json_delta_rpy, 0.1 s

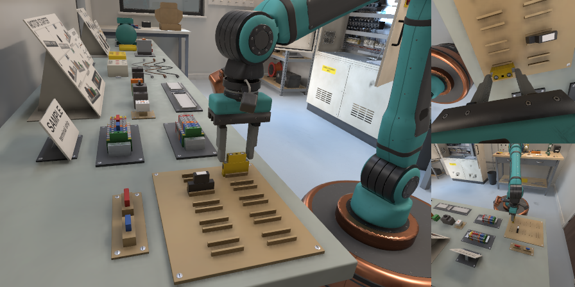R 687 34 44, 0 0 -100, 99 -16 0, 50. Camera 973 490 312, -42 -80 -42, -90 44 5

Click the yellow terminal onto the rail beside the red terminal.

{"arm": {"rotation": {"roll": 0.0, "pitch": 0.2, "yaw": 0.0}, "grip": 0.11}}
